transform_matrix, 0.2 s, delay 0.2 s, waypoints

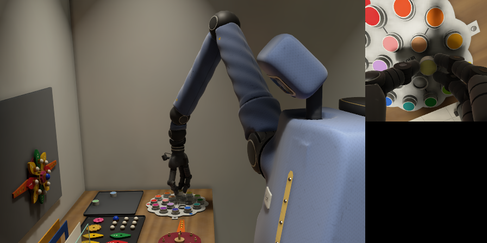R 285 -836 60, 1 -1 -100, -70 -72 0, 20, tips 0 -21 176, 15 21 178, -15 22 178. Base. Camera 523 941 707, -15 -97 -18, -99 15 -4
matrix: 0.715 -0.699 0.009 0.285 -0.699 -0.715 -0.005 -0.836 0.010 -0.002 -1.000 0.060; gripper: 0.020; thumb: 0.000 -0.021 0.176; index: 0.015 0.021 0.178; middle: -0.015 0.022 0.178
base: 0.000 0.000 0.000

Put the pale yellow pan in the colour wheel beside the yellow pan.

matrix: 0.747 -0.665 -0.001 0.269 -0.665 -0.747 -0.009 -0.835 0.005 0.007 -1.000 0.054; gripper: 0.005; thumb: 0.000 -0.014 0.174; index: 0.015 0.016 0.176; middle: -0.015 0.016 0.176
